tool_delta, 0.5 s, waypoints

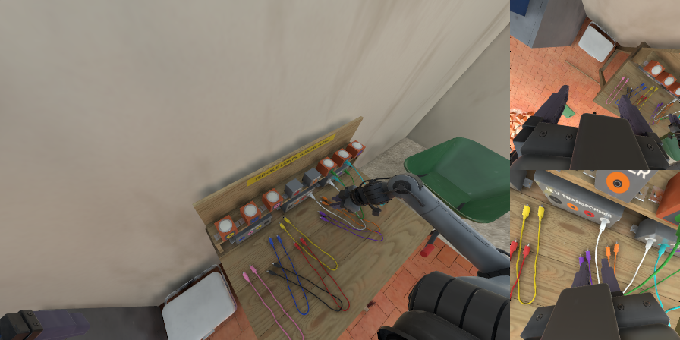R 360 693 355, -25 92 29, 44 -16 88, 25. L -265 302 -67, 0 100 1, 53 0 85, 94. Base. Camera 826, 0 79 62, 100 0 0

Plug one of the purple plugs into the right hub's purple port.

R477461535513513516500 L500500500 B500500500
